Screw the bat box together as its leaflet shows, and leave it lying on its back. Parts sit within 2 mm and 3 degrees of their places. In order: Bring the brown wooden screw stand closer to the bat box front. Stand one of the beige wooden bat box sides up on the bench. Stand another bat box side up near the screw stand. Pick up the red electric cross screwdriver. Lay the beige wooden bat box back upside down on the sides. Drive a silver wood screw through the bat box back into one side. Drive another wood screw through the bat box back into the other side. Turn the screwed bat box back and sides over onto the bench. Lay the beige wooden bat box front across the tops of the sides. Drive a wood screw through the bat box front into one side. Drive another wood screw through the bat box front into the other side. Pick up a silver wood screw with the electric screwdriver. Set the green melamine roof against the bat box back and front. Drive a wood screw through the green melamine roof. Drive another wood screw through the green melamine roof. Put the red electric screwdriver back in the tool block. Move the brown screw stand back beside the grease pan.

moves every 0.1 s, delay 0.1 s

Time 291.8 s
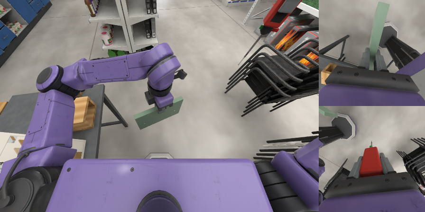C560 R585528349504600498538501592046e589511275 L500595302500600500544500410017e420564308 E500560

B575500500
B575500500
B573500500
B569500500
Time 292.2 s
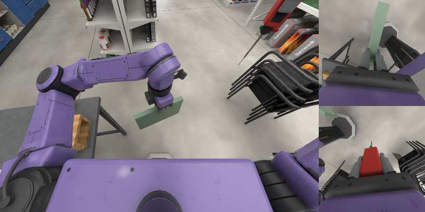C560 R585529349504600497538501592046e589511274 L500595302500600500544500410017e420564307 E500560

B565500501
B559500501
B552500500
B543500500
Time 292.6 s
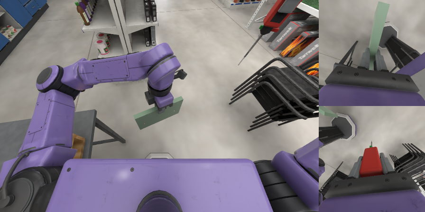C560 R585529349504600497538501592046e589511274 L500595301500600500544500410017e420564307 E500560

B534500500
B524500500
B514500500
B505500501
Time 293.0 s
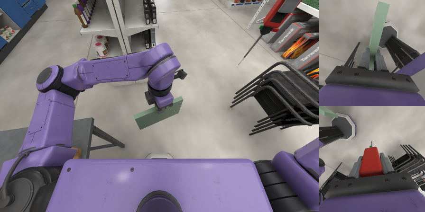C560 R585529349504600497538501592046e589511274 L500595301500600500544500410017e420564307 E500560

B500500507
B499500515
B500500525
R497499501 B500500533
